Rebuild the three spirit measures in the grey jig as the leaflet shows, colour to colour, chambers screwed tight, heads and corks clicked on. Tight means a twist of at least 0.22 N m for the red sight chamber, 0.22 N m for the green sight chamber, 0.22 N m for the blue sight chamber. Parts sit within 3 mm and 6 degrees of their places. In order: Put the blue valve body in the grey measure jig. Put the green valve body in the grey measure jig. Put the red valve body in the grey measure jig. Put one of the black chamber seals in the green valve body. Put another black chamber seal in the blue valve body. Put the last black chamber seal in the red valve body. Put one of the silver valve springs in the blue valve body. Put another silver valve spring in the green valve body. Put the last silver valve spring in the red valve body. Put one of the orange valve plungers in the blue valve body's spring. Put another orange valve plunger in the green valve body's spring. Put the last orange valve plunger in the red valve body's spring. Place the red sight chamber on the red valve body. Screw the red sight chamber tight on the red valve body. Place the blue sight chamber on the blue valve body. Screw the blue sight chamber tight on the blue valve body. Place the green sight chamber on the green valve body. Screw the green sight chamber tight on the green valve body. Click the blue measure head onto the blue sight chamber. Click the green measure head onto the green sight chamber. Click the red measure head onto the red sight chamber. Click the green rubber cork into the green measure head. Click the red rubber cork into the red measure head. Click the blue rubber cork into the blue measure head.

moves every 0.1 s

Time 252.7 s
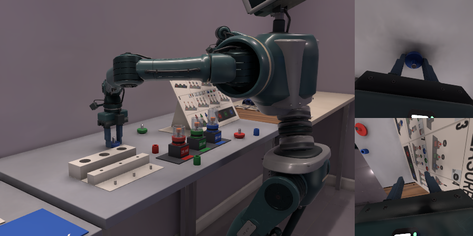C513 R550553669500600500420500560054e620522670 L437604570499600500560501580044e462527502

L500494500
L501488500
L506483501
L514481503
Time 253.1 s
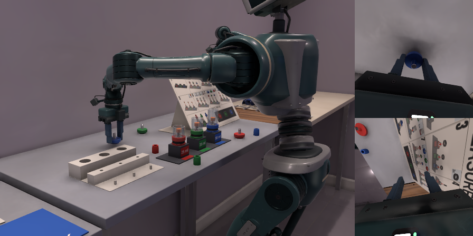C513 R550553669500600500420500560054e620522670 L439599570499600500560501580044e462525501

L527478505
L538477507
L546478508
L550479509e501485503
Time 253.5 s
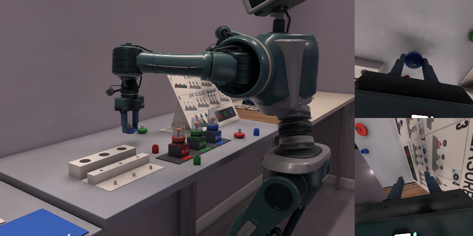C513 R550553669500600500420500560054e620522670 L455589573499600500560501580044e462521500

L552480510
L554481509
L554481509
L553481509
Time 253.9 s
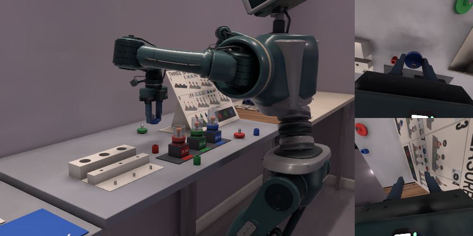C513 R550553669500600500420500560054e620522670 L474582577499600500560501580044e463515504

L552481510
L552481510
L553481510
L554481509
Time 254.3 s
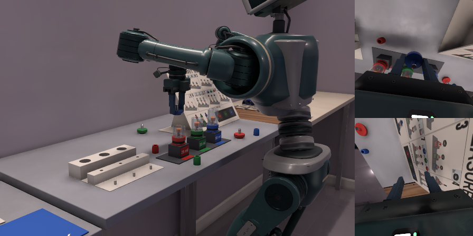C513 R550553669500600501420500560054e620522670 L499573581499600500560500580044e464510514

L553482509e510483533
L552483509e513482535
L548485509e514485534
L543488508e515489531
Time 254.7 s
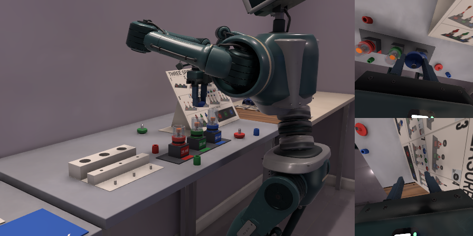C513 R550553669500600500420500560054e620522670 L520566585499600500560500580044e469503528

L536493506e514491526
L528497505
L519501503
L511505502
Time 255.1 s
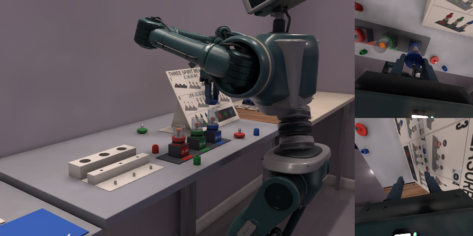C513 R550553669500600500420500560054e620522670 L531565587499600500560500580044e474501538

L505505501
hold
hold
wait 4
L500502500
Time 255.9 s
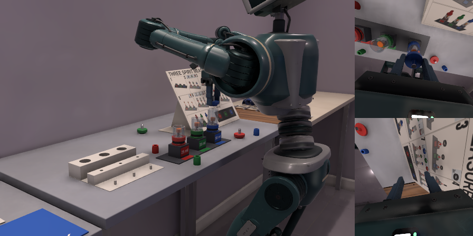C513 R550553669500600500420500560054e620522670 L531566587500600500560500580044e475501539

L500504500
L500506500
L500506500
L500506500
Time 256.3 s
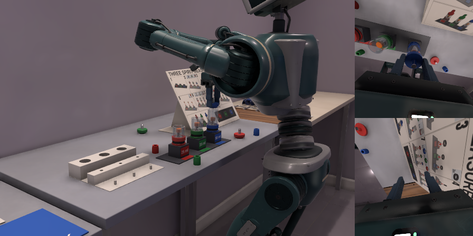C513 R550553669500600500420500560054e620522670 L531569587500600500560500580044e475502539

L500506500
L500506500
L500506500
L500506500
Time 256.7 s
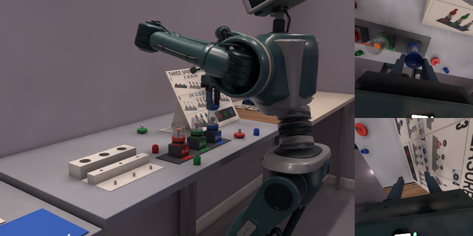C513 R550553669500600500420500560054e620522670 L531571587500600500560500580044e475504540

L500505500
L500506500
L500500500
hold
